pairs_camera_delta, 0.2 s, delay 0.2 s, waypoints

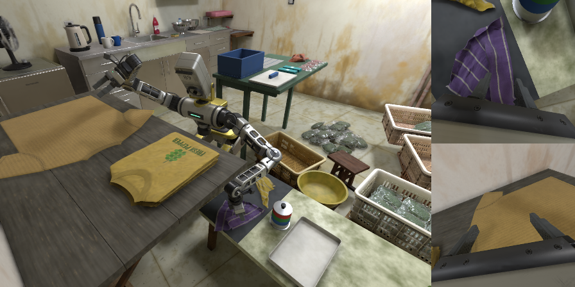R -537 -243 1018, -74 66 -12, -54 -47 69, 110. L 131 358 1134, 26 73 63, 13 62 -78, 50. Base. Camera 1003, -2 -83 -56

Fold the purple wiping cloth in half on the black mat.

R: position x=+1 y=+0 z=-1 | L: position x=-39 y=+27 z=-26 rotation rx=-8.6 ry=-24.0 rz=-3.3 grip=+4 | base forward=+0 left=+0 turn_left=-0.1
